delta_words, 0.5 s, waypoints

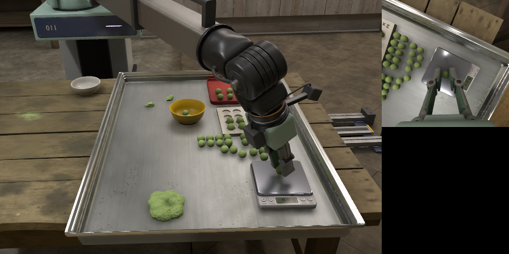R 168 443 570, 32 93 18, 48 1 -88, 17. Camera 494, -1 53 85, 100 2 0

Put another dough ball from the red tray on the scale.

R down 5 near 2 tipaway 0 open 7
